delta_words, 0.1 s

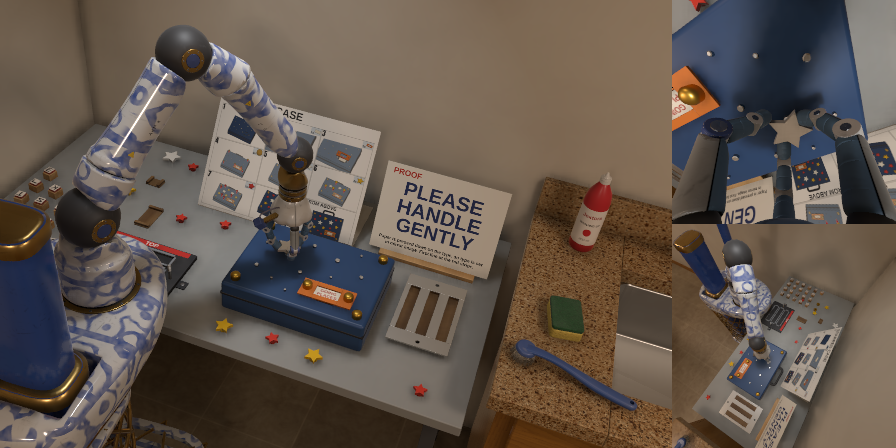R -8 1105 1261, 0 100 0, -25 0 97, 35, tips 0 -25 147, 21 12 147, -23 14 146. Base. Camera 1215, 6 63 77, 100 -9 0

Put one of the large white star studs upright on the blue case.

R down 2 near 2 tipaway 0 close 15t500504499i496497499m504497499 B500500500
